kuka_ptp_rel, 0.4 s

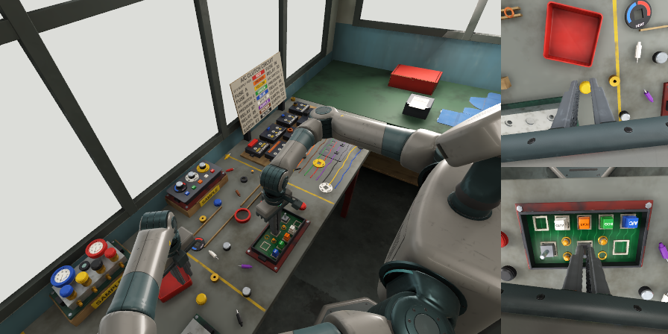R joints 80 18 -90 113 -100 91 -75, 488 -1 48, 0 0 -100, 17 98 0, 7. L joints 103 52 -110 103 -84 79 49, 599 328 113, 0 0 -100, 0 -100 0, 20. Torso joints 715. Camera 166 483 907, 47 -56 -69, -81 -59 -7

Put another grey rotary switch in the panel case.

R: PTP_REL {A1 -0.12, A2 -0.03, A3 -0.04, A4 -0.28, A5 0.00, A6 -0.11, A7 -0.26}
R: GRIP(24.6)
L: PTP_REL {A1 -0.02, A2 -0.04, A3 0.00, A4 -0.08, A5 0.02, A6 0.00, A7 -0.04}
